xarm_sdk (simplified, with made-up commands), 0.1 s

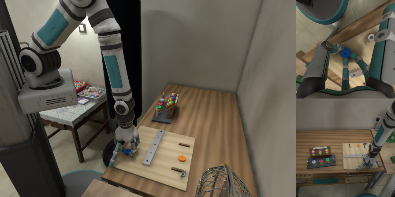R 335 -238 24, 0 0 -100, 77 -64 0, 27, tips 0 -22 146, 110 -36 132, 12 17 146, -13 18 146, -108 -35 134. Camera 169 -811 612, 38 80 -46, 90 -43 1
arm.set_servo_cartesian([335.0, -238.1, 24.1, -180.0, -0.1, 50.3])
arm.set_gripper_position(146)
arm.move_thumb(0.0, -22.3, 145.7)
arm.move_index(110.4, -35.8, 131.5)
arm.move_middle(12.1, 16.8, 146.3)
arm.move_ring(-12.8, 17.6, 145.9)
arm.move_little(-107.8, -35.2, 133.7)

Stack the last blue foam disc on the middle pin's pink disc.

arm.set_servo_cartesian([335.5, -237.8, 30.3, -180.0, -0.1, 50.3])
arm.set_gripper_position(54)
arm.move_thumb(0.0, -13.8, 142.3)
arm.move_index(103.1, -33.8, 137.8)
arm.move_middle(7.2, 10.3, 142.8)
arm.move_ring(-7.7, 10.8, 142.6)
arm.move_little(-102.6, -33.1, 137.9)
